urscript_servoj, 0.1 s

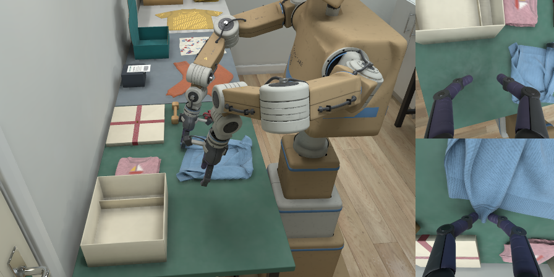R joints 82 -5 -123 59 -53 -6 69, 482 -86 817, 26 0 -97, 0 100 0, 17, tips 0 -20 147, 0 13 147. L joints 110 45 -122 120 -54 -8 -110, 399 252 962, 26 -17 -95, -4 -99 16, 45, tips 0 31 146, 0 -31 147. Torso joints 557. Base. Camera 393 1047 1694, -1 -80 -60, -100 2 -1
servoj([1.4377, -0.0919, -2.1398, 1.0274, -0.9248, -0.1004, 1.2071]) # right
rq_move(221) # right
set_thumb([0.000, -0.020, 0.147]) # right
set_index([0.000, 0.013, 0.147]) # right
servoj([1.9196, 0.7816, -2.1313, 2.0877, -0.9360, -0.1415, -1.9241]) # left
rq_move(164) # left
set_thumb([0.000, 0.031, 0.146]) # left
set_index([0.000, -0.031, 0.147]) # left
set_torso([0.557])
set_base([0.000, 0.000, 0.0000])

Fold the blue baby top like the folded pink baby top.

servoj([1.4290, -0.0906, -2.1410, 1.0219, -0.9102, -0.0977, 1.2015]) # right
rq_move(243) # right
set_thumb([0.000, -0.013, 0.146]) # right
set_index([0.000, 0.008, 0.147]) # right
servoj([1.9200, 0.7814, -2.1311, 2.0868, -0.9363, -0.1402, -1.9245]) # left
rq_move(163) # left
set_base([0.000, 0.000, 0.0002])
